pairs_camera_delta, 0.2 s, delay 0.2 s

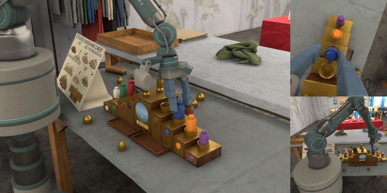R 101 38 1134, 14 96 22, -81 24 -54, 49. Base. Camera 1340, -3 -92 -38

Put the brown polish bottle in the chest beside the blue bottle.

position x=+14 y=-78 z=+39 rotation rx=+1.8 ry=+19.5 rz=+8.7 grip=+10 | base forward=+0 left=+0 turn_left=+0.0
